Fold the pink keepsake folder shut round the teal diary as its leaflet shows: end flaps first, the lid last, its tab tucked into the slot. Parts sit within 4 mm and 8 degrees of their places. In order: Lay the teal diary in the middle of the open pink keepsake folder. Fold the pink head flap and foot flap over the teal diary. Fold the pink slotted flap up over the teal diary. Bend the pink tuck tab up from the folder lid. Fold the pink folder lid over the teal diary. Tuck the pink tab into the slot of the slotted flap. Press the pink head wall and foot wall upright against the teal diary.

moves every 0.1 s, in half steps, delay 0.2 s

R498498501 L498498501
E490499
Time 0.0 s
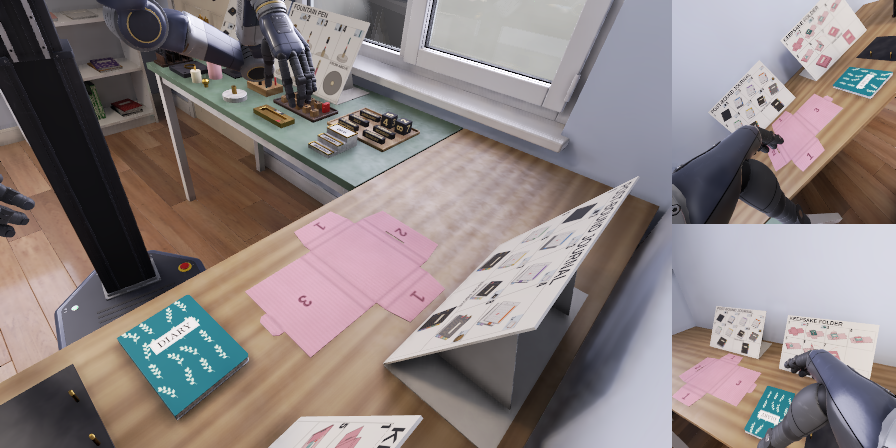C540 R406568341549577540575486435096t515488623i521606624m504606625r487607622l472604602e319597354 L474575445500600500445500583096t515512623i521394624m504394625r487393622l472396602e448582516

E465495
E433491
R496500500 E410488
E406487
E424490
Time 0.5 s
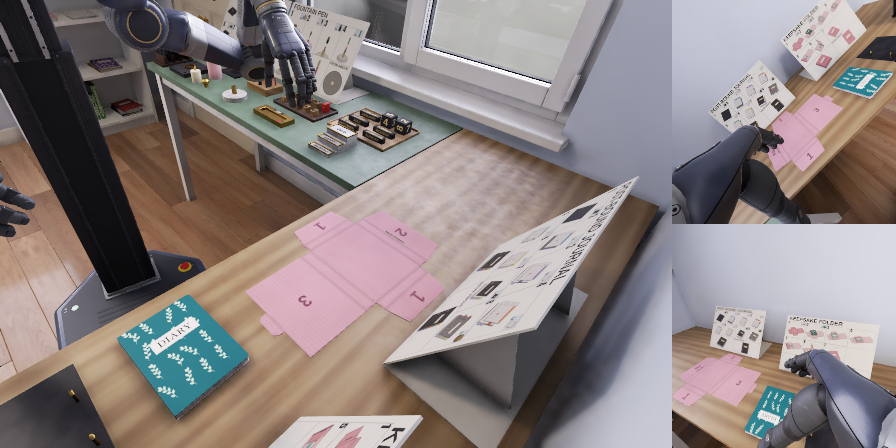C540 R406568341549577540575486435096t515488623i521606624m504606625r487607622l472604602e319597353 L474575445500600500445500583096t515512623i521394624m504394625r487393622l472396602e449582516

E454494
hold
hold
hold
hold
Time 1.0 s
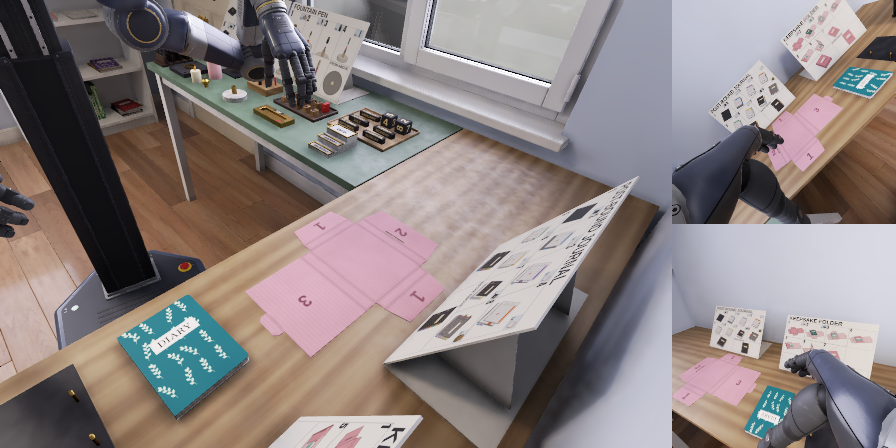C540 R406569341549577540575486435096t515488623i521606624m504606625r487607622l472604602e319597354 L474575445500600500445500583096t515512623i521394624m504394625r487393622l472396602e449582516

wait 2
R497496501 L497496501
R497484501e500484500 L497484501e501486498
R499468502e500468500 L497468501e500468500
R497458501e500460500 L496458502e500460500
R496462502e501464503 L496462502e500464500
R497474501e501474503 L497474501e498474499
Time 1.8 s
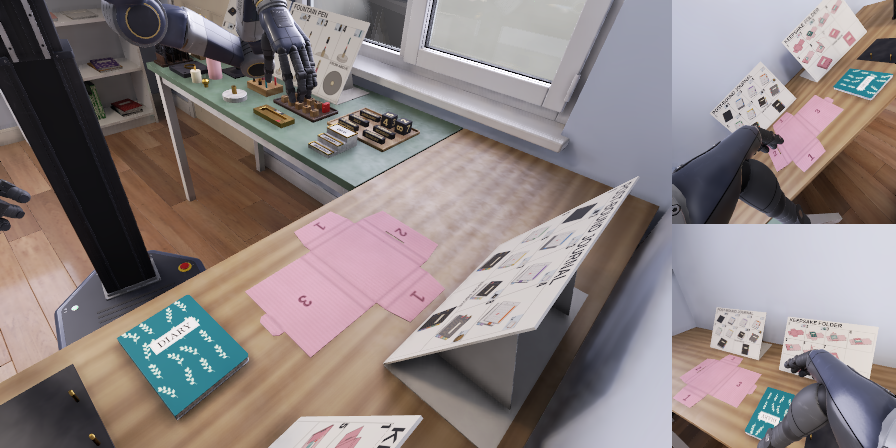C540 R406566341549577541575486435096t515488623i521606624m504606625r487607622l472604602e319593353 L474573444500600500445500583096t515512623i521394624m504394625r487393622l472396602e449578516

hold
R497498501
L497498501
hold
hold
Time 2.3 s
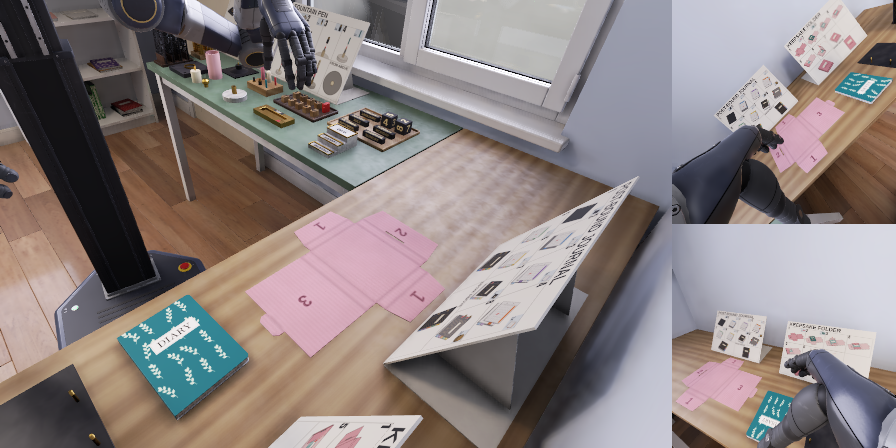C540 R406560341549577540575487435096t515488623i521606624m504606625r487607622l472604602e319588354 L474567445500600500445500583096t515512623i521394624m504394625r487393622l472396602e448573516

B501502501
B505509505
B512520512
B520532519
B525542524
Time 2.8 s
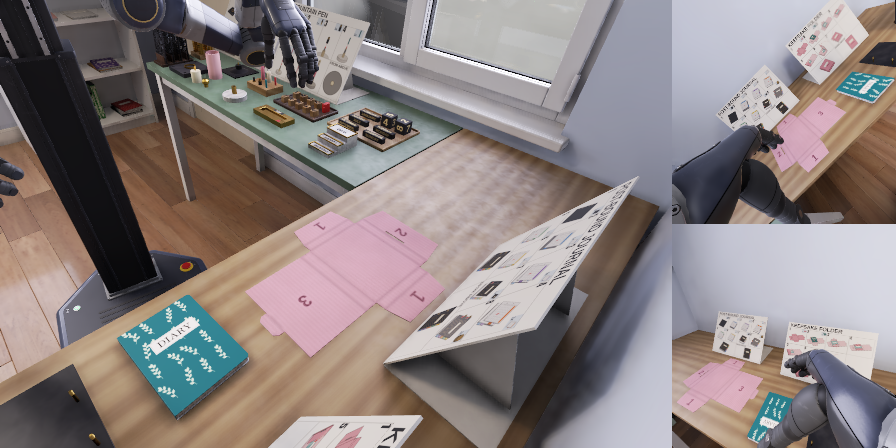C540 R407559341549577541575486435096t515488623i521606624m504606625r487607622l472604602e321588354 L475566445500600500444500583096t515512623i521394624m504394625r487393622l472396602e450573517

B528549528
B530552530
B530552530
B528548528
B525542525
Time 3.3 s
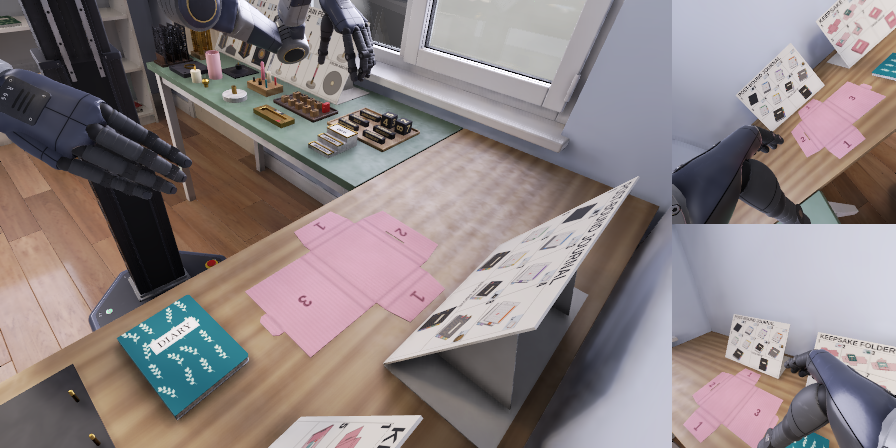C540 R450559351544577546582487444096t515488623i521606624m504606625r487607622l472604602e357588354 L507567462500600500436500577096t515512623i521394624m504394625r487393622l472396602e470573529

B520534520
B514524513
B507512507
hold
hold
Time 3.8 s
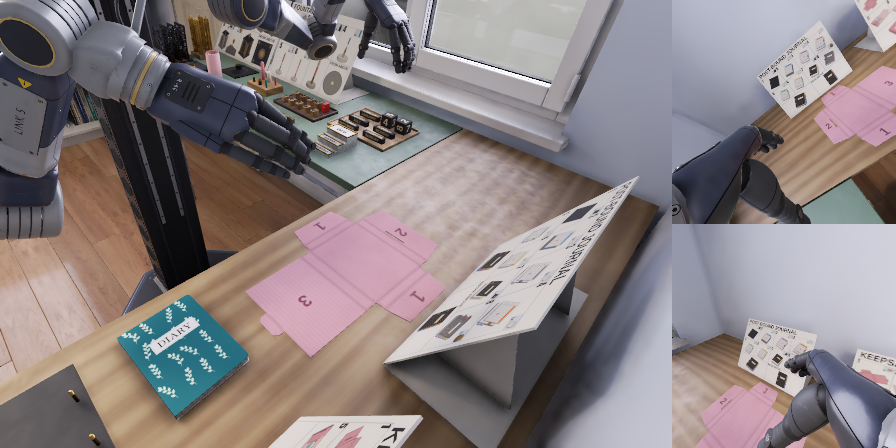C540 R480560361540577549586487450096t515488623i521606624m504606625r487607622l472604602e390588358 L528567476499600500430500572096t515512623i521394624m504394625r487393622l472396602e488573541

hold
hold
hold
hold
hold
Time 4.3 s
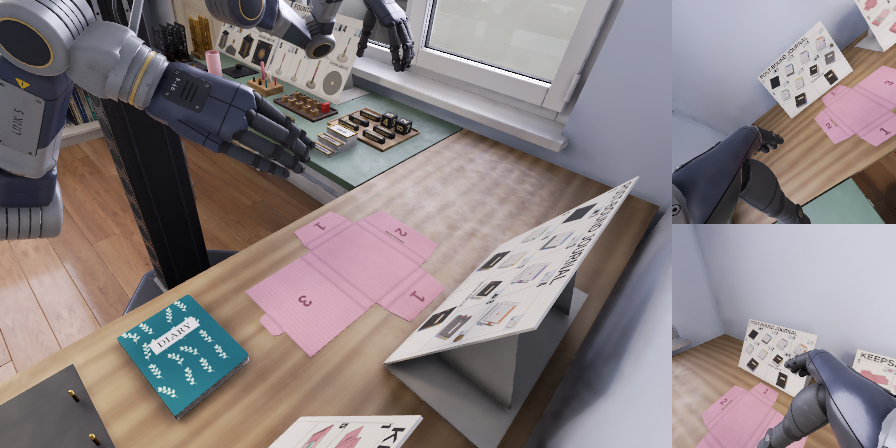C540 R479559361541577549586486450096t515488623i521606624m504606625r487607622l472604602e391588358 L527566476500600500430500572096t515512623i521394624m504394625r487393622l472396602e488573542

hold
Re494496494
Re473484479
Re454468464
R497498500e446458458
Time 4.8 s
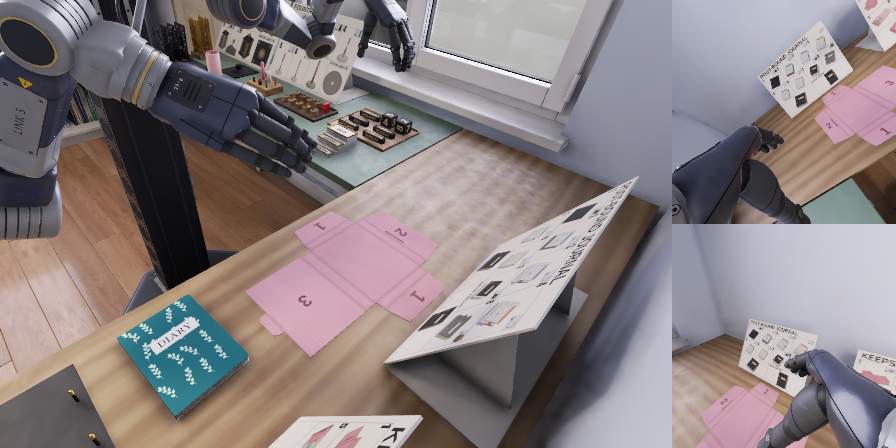C540 R479559361541577549586486450096t515488623i521606624m504606625r487607622l472604602e391588357 L527566476500600500430500572096t515512623i521394624m504394625r487393622l472396602e489573542

Re444452460
Re446446464 L497498500
Re446442467
Re449436470
Re453430474
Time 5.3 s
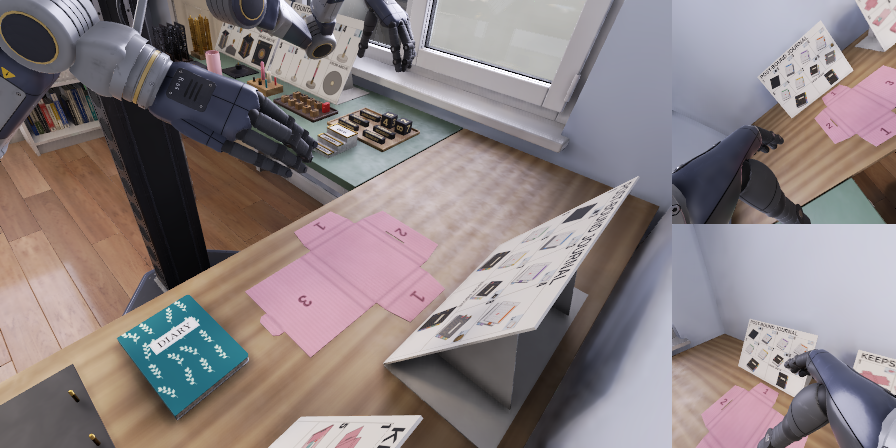C540 R479559361541577549586487450096t515488623i521606624m504606625r487607622l472604602e377576347 L527566476500600500430500572096t515512623i521394624m504394625r487393622l472396602e489573542

Re456428479
Re460422484
Re462418488
Re470428493
hold
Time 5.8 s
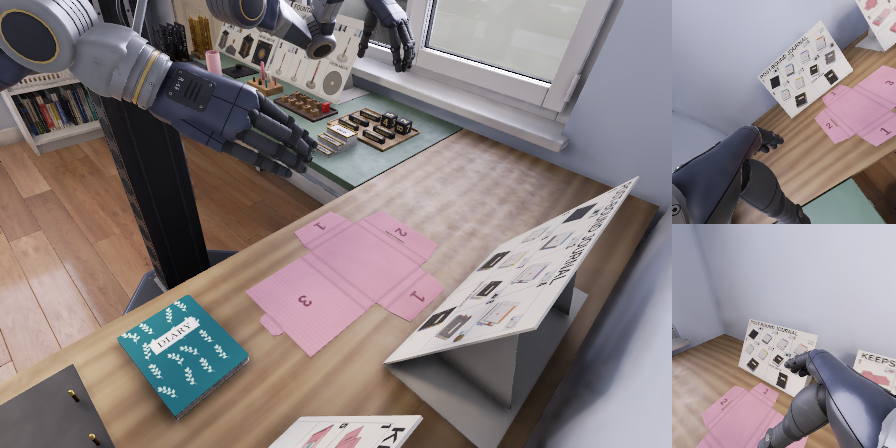C540 R479559361541577549586487450096t515488623i521606624m504606625r487607622l472604602e364556341 L527566476500600500430500572096t515512623i521394624m504394625r487393622l472396602e489573542

hold
hold
Lt505497501i500497499m500499500
Lt534476502i501487494m500492499r500497499
Lt556446489i503478488m500478495r499488496l498496497
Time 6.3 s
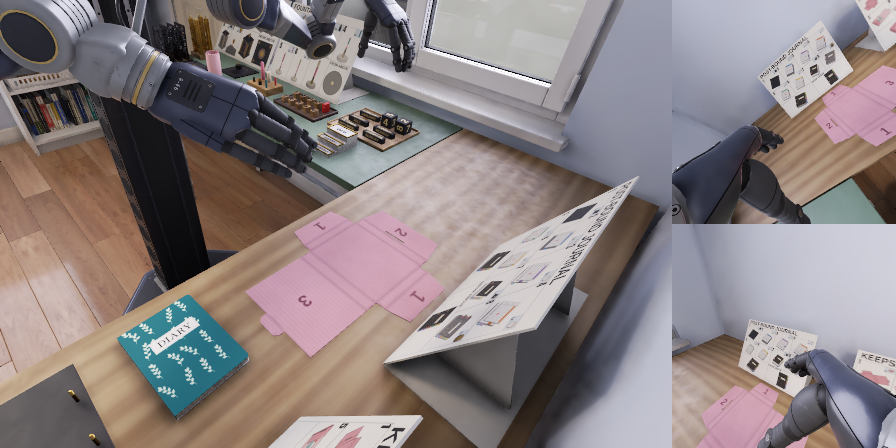C540 R479559361541577549585487450096t515488623i521606624m504606625r487607622l472604602e361547340 L527566476500600500430500572096t515512623i521394624m504394625r487393622l472396602e489573542

Lt551421468i505469477m500465486r497476488l494493495
Lt513414454i504476480m500469484r496473484l491487489
Lt484437462m500482487r497482487l491485486
Lm501490491r498490492l494489489
Lt490492496i501499499m501496496r499496496l497495494
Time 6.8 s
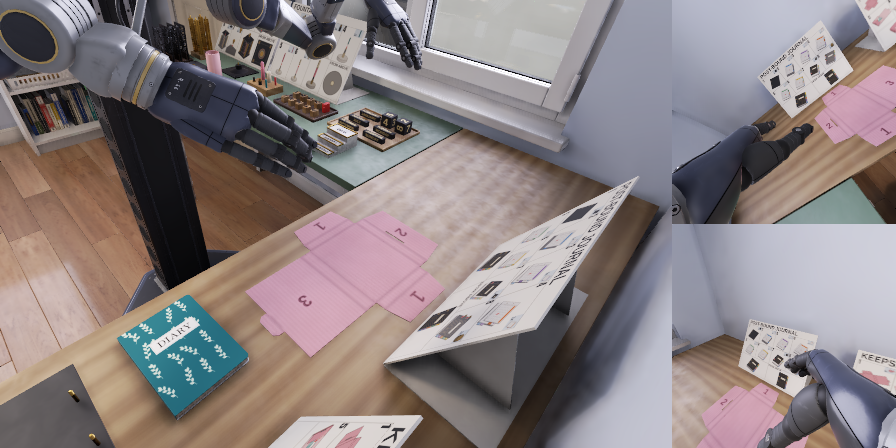C540 R479559361541577549585486450096t515488623i521606624m504606625r487607622l472604602e361547340 L527566476500600500430500572043t576417586i526363604m504355610r484365608l465388597e489573542

Lt496502505i502502502m500518512r500508506l499498498
Lt493510512i503513511m500576518r503554519l502521512
Lt485516515i503518513m501605481r506595493l510564507
Lt478516512i501523513m501579444r506585452l516578474
Lt482512506i500515507m501532448r503542440l511551453
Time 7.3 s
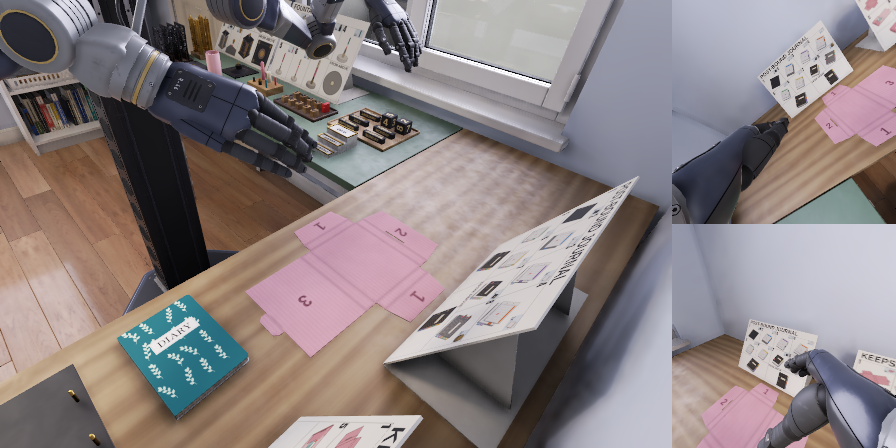C540 R479559361541577549585486450096t515488623i521606624m504606625r487607622l472604602e361547340 L527566476500600500430500572014t556403583i528367608m504381623r484379615l462387595e489573542

Lt489506502i500506502r501507464l507514460
Lt497503501i500504500m500500493l502500483
Lt499500499i501497498m500499495r500500496l501499495
R490510493496498499500t500508501i500492501m500492500r500492500l500494503 L487508482499504499500t500501499i501496497l501500498
R474526481490494499500t500512501i500488501m500488500r500488500l500491505e475516506 L468526452496512499500t500501500i501495497
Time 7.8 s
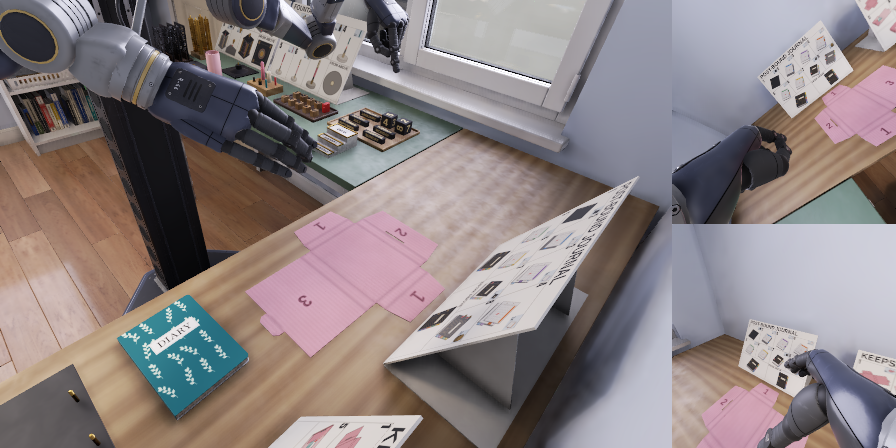C540 R479559361541577549585486450096t515488623i521606624m504606625r487607622l472604602e361547340 L527566476500600500430500572000t533420595i528395624m505460568r490463560l477463557e489573542

R461538471486494500500t500513501i500487500m500488500r500488500 L454538430493518499500t500501500i500496497
R457542467484494499500t500512500i500489500m500488500r500488500l501494503 L448540422491518497500i500496497
R458542468484492499500t500512500i500488500m500488500r500488500l501491503 L449540423491518497500i500496497e507538470
R460542470484492499500t500512500i500487500m500488500r500488500l500489502 L451538424493518496500i501496497
R461542468483492500500t500512500i500488500m500488500r500488500l500487501e465532516 L451540424493518496500i501496497
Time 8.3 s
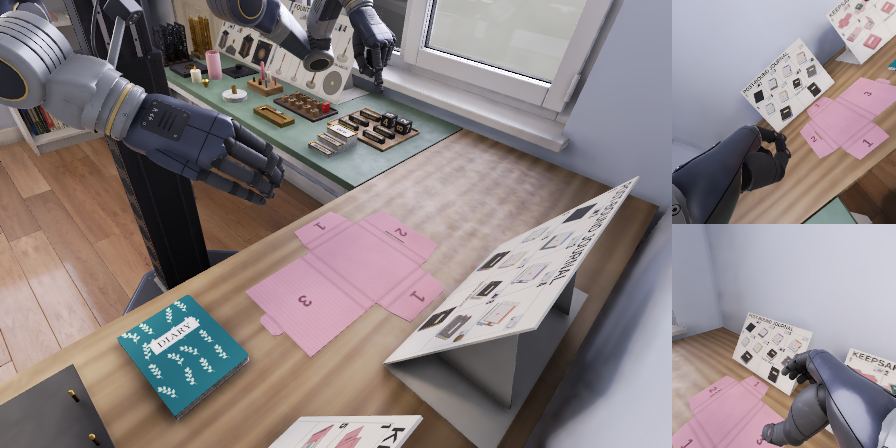C540 R472568354539582542588480456069t515505624i521588625m504589625r488589622l472594607e354552342 L518575460501600495440505580000t532422595i528394624m505460564r490463558l478463555e489580536

R461540468483492500500t500510500i500488500m500488500r500488500e466528518 L451540424491518497500i501496497
R460542470484492499500t500509500i500488500m500488500r500488500l500491499e471528519 L451540424491518497500i501496497
R460542470484492499500t500509500i500495500m500495500r500495500l500490500 L451540424491518497500i500496497
R461540468484494499500t500504500i500496500m500495500r500495500l500496500 L451540424491518497500i500496497
R461542468483494500500t500504500m500496500l500495500 L452540426491518497500i500496497
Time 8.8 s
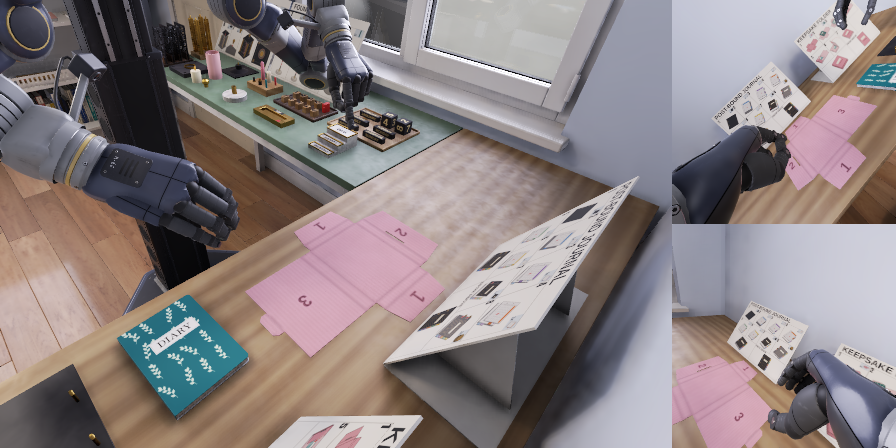C540 R461580345537587532590474466033t515521625i521568625m504570625r488570622l473575609e344562347 L505586439503599488455512588000t532422595i528394624m505460564r490463558l478463555e490590527

R460542470483492500500t500503499i500497499m500498499r500497500 L452540426491518497500i501496497e494528460
R461542471486492500500t501514497i500492498m500496499 L452540426491518497500i501496497
R461542471486492500500t500504499i500498500m500499500 L452540426491518497500i501496497
R460540470484492499500t501509497i500496499m500497499e481524523 L454540424491518497500i501496497
R460540470483492500500t499494502i500504501m500501501 L454540424491518497500
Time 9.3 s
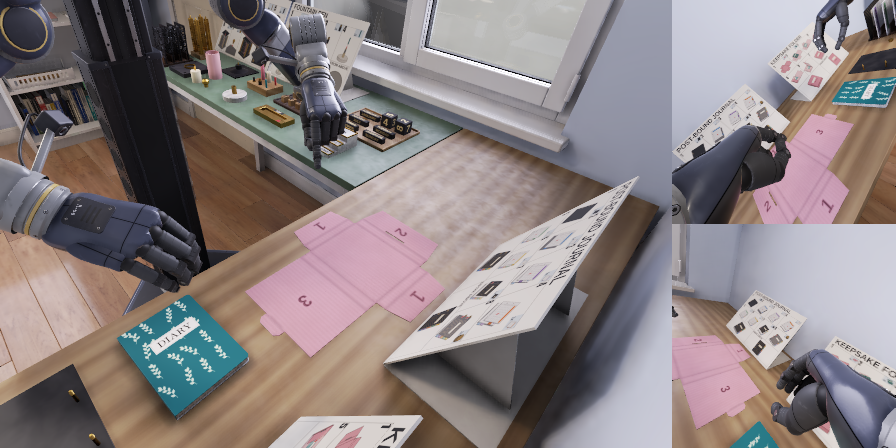C540 R451592336536591522592469477015t516533623i521561624m504565625r488566622l473568609e337571353 L492597417502598481471519594000t532422595i528394624m505460564r490463558l478463555e488598515

R460542470483494500500i500504501 L452542426491518497500i500496497
R461542471484494499500 L454542427491518497500i500496497
R463542469484492499500 L455540426491518497500i500496497e502508458
R464544471484492499500 L456540424491518497500i501496497
R466546475484494499500 L456542424491518497500i501496497
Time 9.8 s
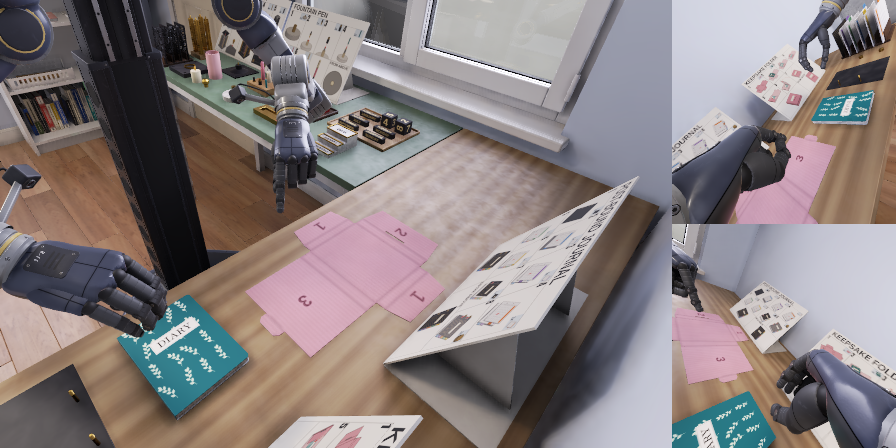C540 R440604327536593511593465488022t515528625i521565625m504566626r488566622l473568609e333579360 L479609396500597474488526596000t532422595i528394624m505460564r490463558l478463555e487604503

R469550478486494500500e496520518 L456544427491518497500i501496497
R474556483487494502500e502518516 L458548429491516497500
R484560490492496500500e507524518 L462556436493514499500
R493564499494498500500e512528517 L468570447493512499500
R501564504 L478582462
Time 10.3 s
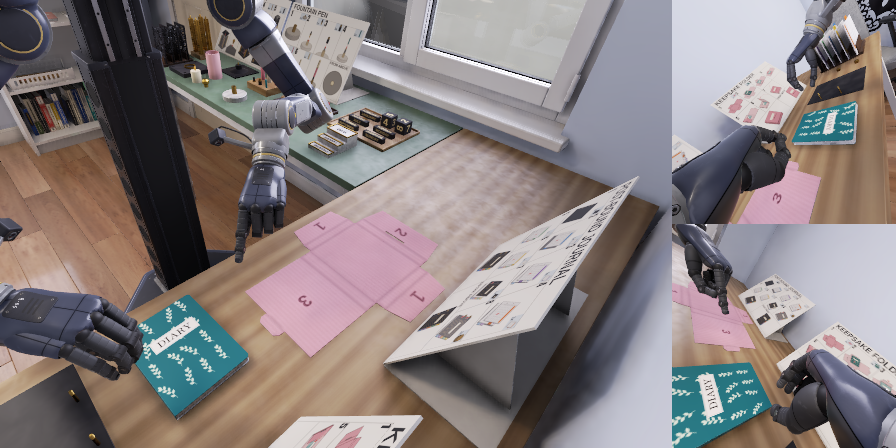C540 R432618320536593501593464498022t515528625i521565625m504566626r488566622l473568609e331585367 L466621375498595468505532595000t532422595i529394624m505460564r490463558l478463555e488605490

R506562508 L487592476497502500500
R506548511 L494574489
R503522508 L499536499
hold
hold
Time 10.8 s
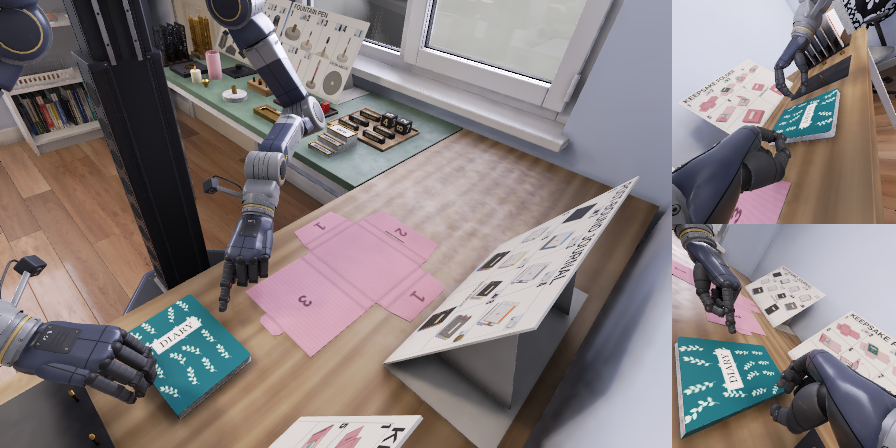C540 R433634321536593500593464499022t515528625i521565625m504566626r488566622l473568609e335593372 L461641367496594467510534594000t532422595i529394624m505460564r490463558l478463555e483608485

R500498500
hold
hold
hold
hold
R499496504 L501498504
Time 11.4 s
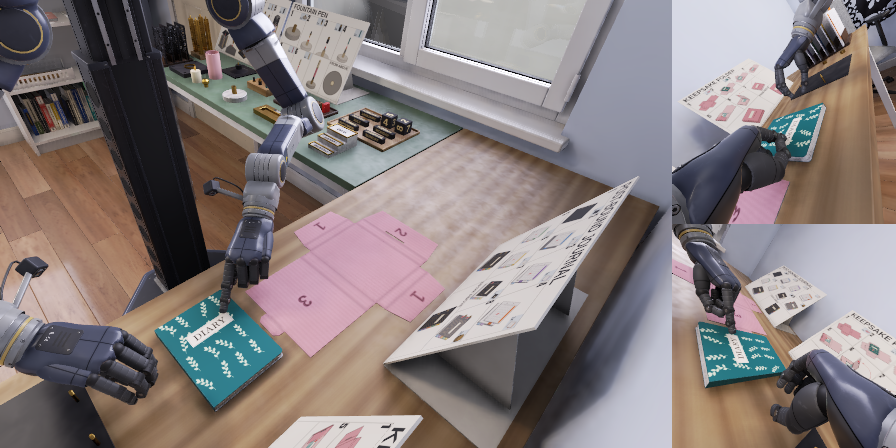C540 R433634321536593500593464499022t515528625i521565625m504566626r488566622l473568609e335593372 L461641367497594466509534594000t532422595i529394624m505460564r490463558l478463555e482608485

hold
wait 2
R536500512 L536500509
R567504523e529498475 L567504514e550470518
R570514526 L568516513e548468513
R553522520 L547524506e534478505
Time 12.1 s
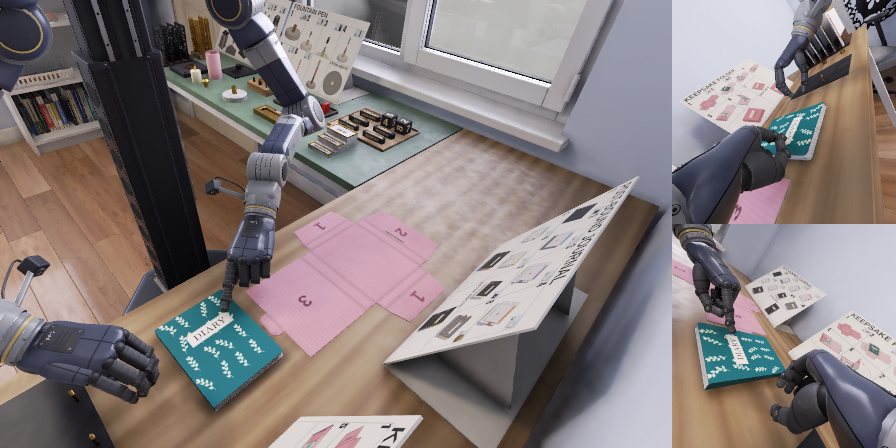C540 R435633321536593500593464499023t515528625i521565625m504566626r488566622l473568609e336593371 L464641368497594466510534594000t532422595i529394624m505460564r490463558l478463555e484608486

R530528515 L521528501e514490500
R509528508 L503526500e501498496
R499516504 L496516501
Li500497497
Li501497497
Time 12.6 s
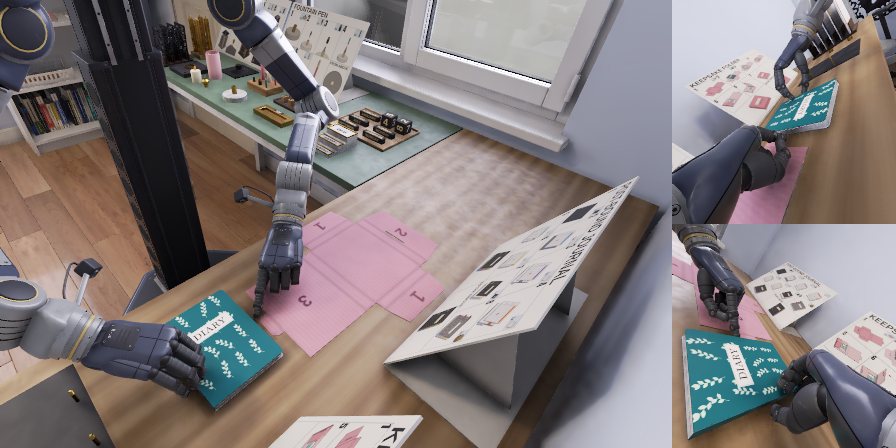C540 R447639326536593500593464499023t515528625i521565625m504566625r488566622l473568609e343595369 L474648369496594466509534594000t532422595i529393624m505460564r490463558l478463555e491603488

Rm500499500 L500504500
Rt501499500
R500506503 L499498501
R503502506m500499500 L496494499i500501500
R503498508t501499500 L494490494
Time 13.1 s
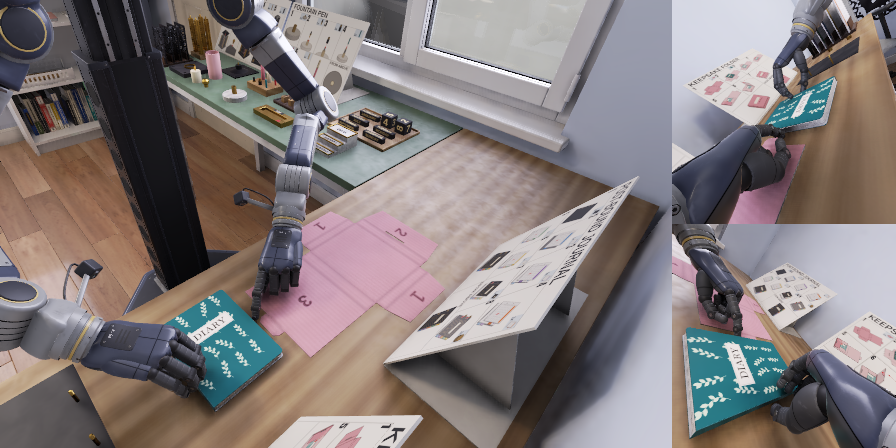C540 R447639326536593499593464499023t515528625i521565625m504566625r488566622l473568609e343595369 L474649369496594466509534594000t532422595i529389620m505460564r490463558l478463555e491603488

R506496511 L493492493i500501501
R506496511 L491494494
R507496510 L490498496i500501501
R507498510t500502500 L490500496i501498500
L493500496i502496499
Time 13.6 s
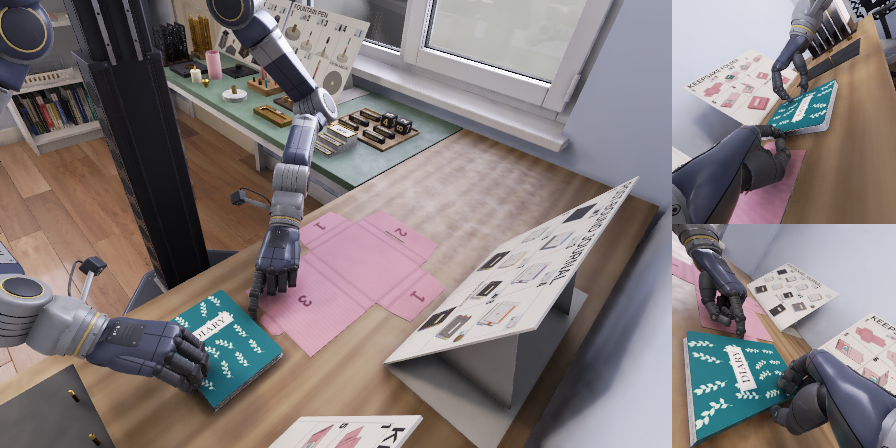C540 R448639327536593499593464499024t515526625i521565625m504566625r488566622l473568609e343595369 L473647368497594466509534594000t532422595i528392622m505460564r490463558l478463555e490604486

R502498507t503505499 L494498497
R503488506 L494488500i503495498
R503474506t505507499 L494474500i504494498
R506452508t506507499 L499452501
R513436513t507508499e494472475 L504438507i504491497
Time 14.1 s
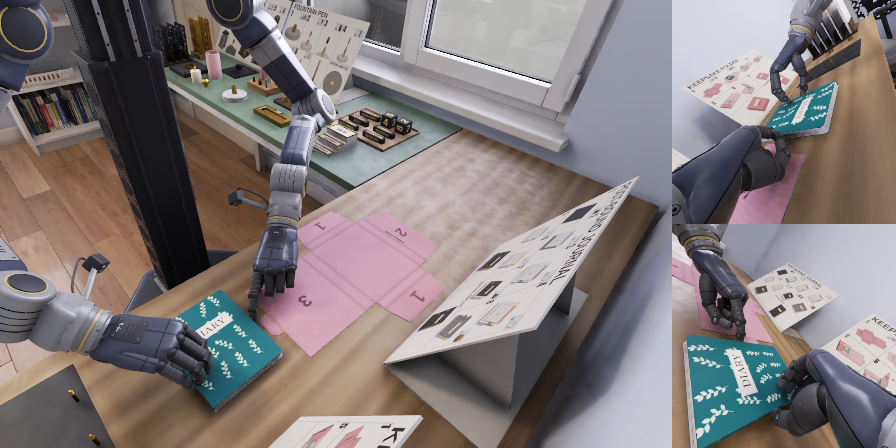C540 R449639328536593499593464499026t512524625i521565625m504566625r488566622l473568609e343595369 L472647367497594466509534594000t532422595i526396623m505460564r490463558l478463555e489604486

R541446529t507509499e509474467 L526446528
R570470546t507509499e533484466 L547466549i504489496
R589486558t508509498e549490467 L563484561
R594494561t508509498e559492468 L569492564i505487495
R593496562t508510498e566494472 L568496565
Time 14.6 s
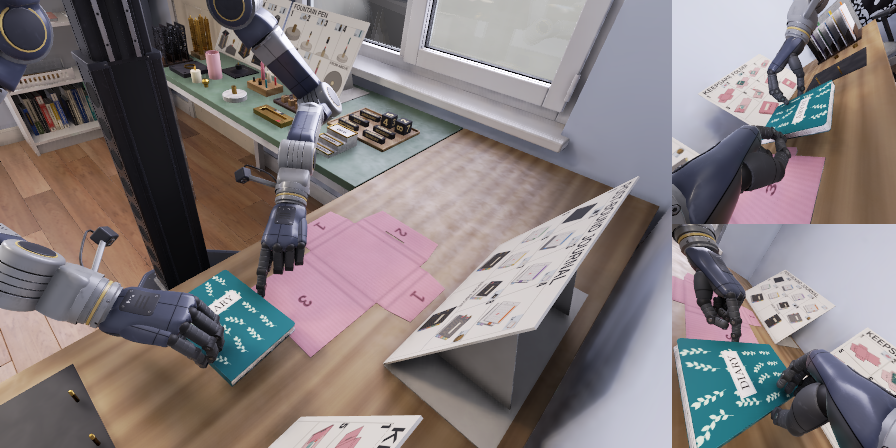C540 R457627332535593499593465499025t512525625i521565625m504566625r488566622l473568609e344590362 L478635373497594467509534594000t532422595i527397624m505460564r490463558l478463555e494600491

R593496562t509509498e572498478 L568496565i505486494
R591496561e578500483 L566494564i504485493
R587500559t509508499e579502490 L565498560i503484493
R569516550t509507499e564506500 L549516544i503482492
R546532536t510506499 L527534526
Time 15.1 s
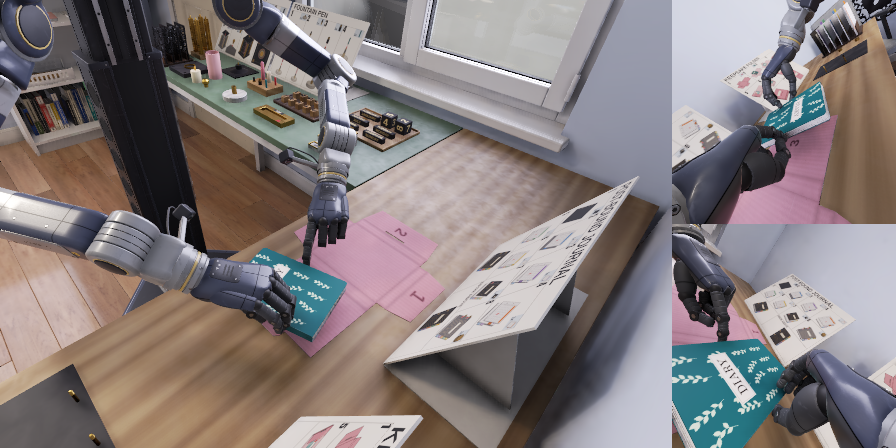C540 R479627344535594499594465499022t513528624i521565625m504566625r488566622l473568609e362588355 L496635389497594467509534594000t532422595i529397623m505460564r490463558l478463555e502588509

R523544522 L507540510i502483492
R507544515t510505499 L497538500i502483492e486522492
R502528513t511505499 L494524497i502482492e494512492
Rt511504499 Li502482493
Li502482493
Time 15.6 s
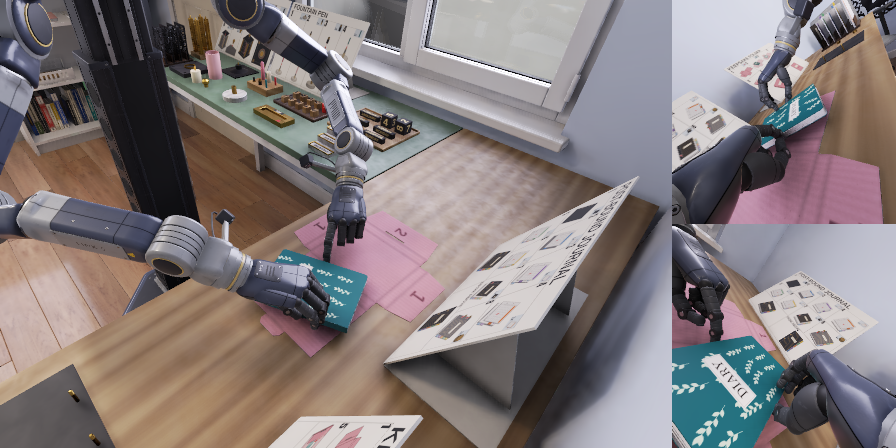C540 R492635351535594499594465499021t513530624i521565625m504566625r488566622l473568609e372591356 L506644398497594467509534594000t532422595i529394621m505460564r490463558l478463555e499589514

Rt512505499
L494496494i502481491
Rt513506499 Li503481490
Li503481490
Rt514508499
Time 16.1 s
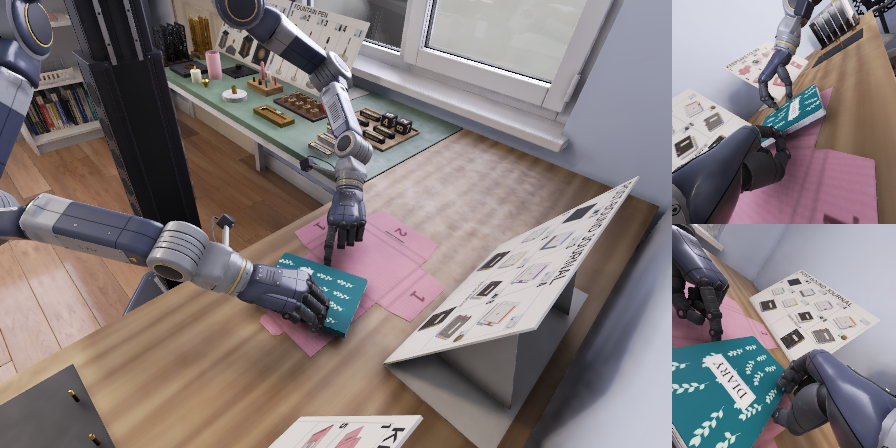C540 R492637351535593498594465499023t513527624i521565625m504566625r488566622l473568609e372591357 L506645398497594467509534594000t532422595i528392622m505460564r490463558l478463555e499589514

Rt515509498
R502500516 L491498494i504482489
R503506514t515511498 L491504494i505482489
R502510513t516511498 L493508496
R500508511t516512497 L496504499i505483489
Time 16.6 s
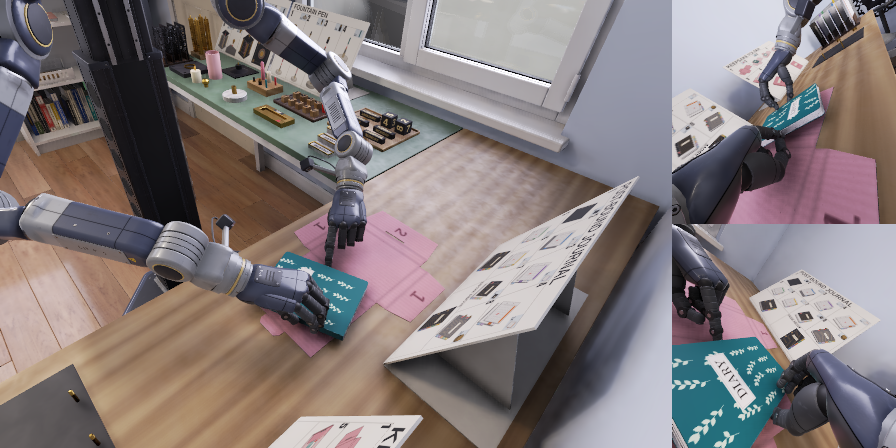C540 R492637351535594498594465499025t513525625i521565625m504566625r488566622l473568609e372591357 L506645398497594467509534594000t532422595i527390622m505460564r490463558l478463555e498589514

R499502507 L496498501i505487491
R497498503 L496498504i504490492
R494492494 L497494511i504487490
R488480480 L506482525i503489491
R477466478t505505498 L519468527500500503500i502488491
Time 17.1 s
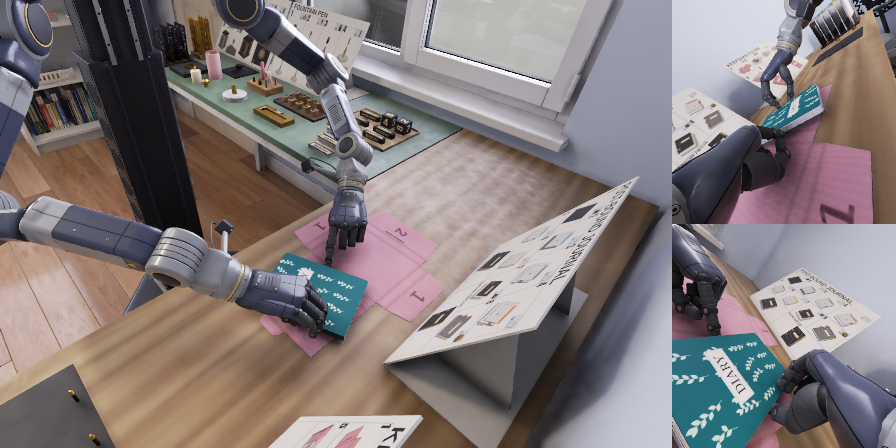C540 R491639350536593499593464499021t519529624i521565625m504566625r488566622l473568609e372591357 L506647400497594466509534594000t532422595i530387621m505460564r490463558l478463555e497591515

R456458502t497499501e459490494 L538460501502500510500i499499499e522482491
R440460533t489493502e439500505 L555460469502500518500i497509507e542482454
R429472553t489492502 L567474445503500525500i497512509e545488421
R433484555 L566488444502500527500e537494413
R460492533t497497500 L535494467i499507504
